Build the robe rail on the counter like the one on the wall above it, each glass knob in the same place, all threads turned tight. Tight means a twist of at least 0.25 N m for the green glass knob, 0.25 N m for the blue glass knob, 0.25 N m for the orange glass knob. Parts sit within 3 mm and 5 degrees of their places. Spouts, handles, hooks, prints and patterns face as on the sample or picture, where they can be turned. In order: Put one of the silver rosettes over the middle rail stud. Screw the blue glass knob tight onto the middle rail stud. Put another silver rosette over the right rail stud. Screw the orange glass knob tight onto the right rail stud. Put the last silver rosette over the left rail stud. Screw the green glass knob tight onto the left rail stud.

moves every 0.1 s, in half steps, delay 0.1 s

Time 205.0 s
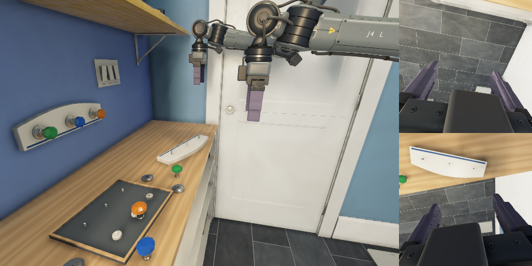C520 R498519477500600500519500598094e588479476 L533529375500600500520500598094e619486348

hold
B500501497
B499503489
B497505477
B496507465
B496510455
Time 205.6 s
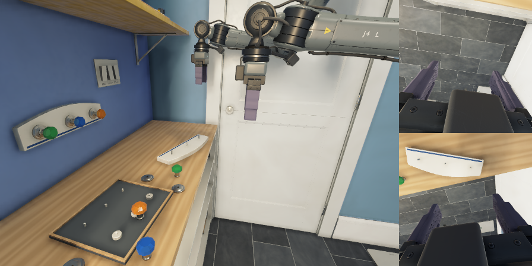C520 R502519482500600500524500597094e591479476 L532529378500600500524500597094e617486347

B495512447
B494514439
B494515433
B493516428
B493517425
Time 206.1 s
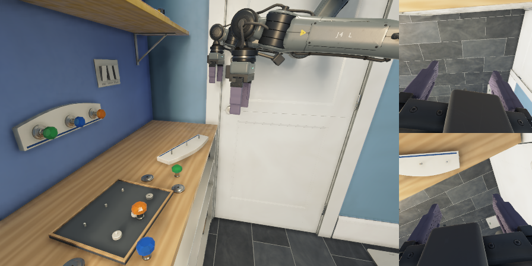C520 R522519500500600500546500589094e606479474 L528529392500600500546500589094e604486343

B493518423
B493518423
B493517426
B494515430
B494514435
